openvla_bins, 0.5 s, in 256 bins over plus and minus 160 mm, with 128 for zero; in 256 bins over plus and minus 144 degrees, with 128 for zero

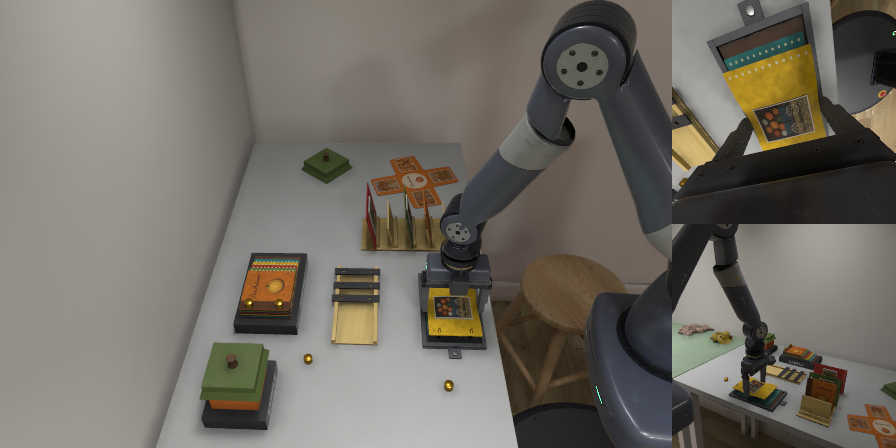R 228 158 1065, 5 75 66, 100 1 -8, 97. Base. Camera 869, -5 -75 -66

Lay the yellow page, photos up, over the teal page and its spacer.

129 131 131 128 128 128 224 128 128 128
